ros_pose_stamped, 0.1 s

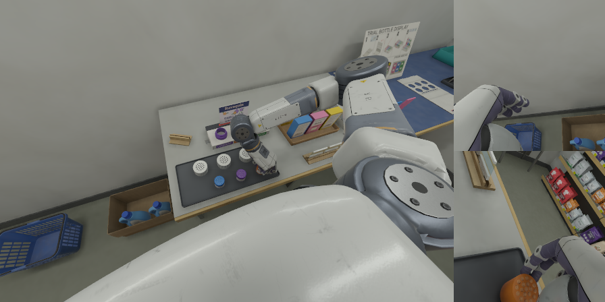R 305 -287 50, 0 -1 -100, -81 -59 1, 34, tips 15 21 125, 24 70 126, 6 70 126, -10 40 66, -21 39 59. L 420 306 451, 0 0 -100, -93 -36 0, 96, tips 15 12 123, 21 -106 124, 4 -106 125, -13 -107 122, -28 -104 102. Base. Head -26 57. Camera 113 -31 605, 49 -24 -84, -44 -90 0
right_pose: {position: {x: 0.3048, y: -0.2870, z: 0.0495}, orientation: {x: 0.891, y: -0.454, z: 0.000, w: 0.003}}
right_gripper: {position: 0.0344}
right_thumb: {thumb_x: 0.0148, thumb_y: 0.0206, thumb_z: 0.1246}
right_index: {index_x: 0.0241, index_y: 0.0701, index_z: 0.1257}
right_middle: {middle_x: 0.0063, middle_y: 0.0698, middle_z: 0.1256}
right_ring: {ring_x: -0.0099, ring_y: 0.0400, ring_z: 0.0656}
right_little: {little_x: -0.0209, little_y: 0.0389, little_z: 0.0592}
left_pose: {position: {x: 0.4201, y: 0.3056, z: 0.4506}, orientation: {x: -0.825, y: 0.565, z: 0.002, w: 0.001}}
left_gripper: {position: 0.0960}
left_thumb: {thumb_x: 0.0150, thumb_y: 0.0120, thumb_z: 0.1231}
left_index: {index_x: 0.0211, index_y: -0.1057, index_z: 0.1242}
left_middle: {middle_x: 0.0040, middle_y: -0.1062, middle_z: 0.1253}
left_ring: {ring_x: -0.0126, ring_y: -0.1069, ring_z: 0.1215}
left_little: {little_x: -0.0282, little_y: -0.1044, little_z: 0.1022}
base: {forward: 0.0000, left: 0.0000, turn_left: 0.000}
head: {pan: -0.455, tilt: 0.995}

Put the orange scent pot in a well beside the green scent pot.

right_pose: {position: {x: 0.3115, y: -0.2869, z: 0.0826}, orientation: {x: 0.891, y: -0.454, z: 0.000, w: 0.003}}
right_gripper: {position: 0.0178}
right_thumb: {thumb_x: 0.0168, thumb_y: 0.0386, thumb_z: 0.1196}
right_index: {index_x: 0.0231, index_y: 0.0631, index_z: 0.1237}
right_middle: {middle_x: 0.0063, middle_y: 0.0628, middle_z: 0.1226}
right_ring: {ring_x: -0.0099, ring_y: 0.0401, ring_z: 0.0629}
right_little: {little_x: -0.0209, little_y: 0.0388, little_z: 0.0566}
left_pose: {position: {x: 0.4201, y: 0.3056, z: 0.4507}, orientation: {x: -0.825, y: 0.565, z: 0.002, w: 0.001}}
base: {forward: -0.0001, left: -0.0002, turn_left: 0.000}
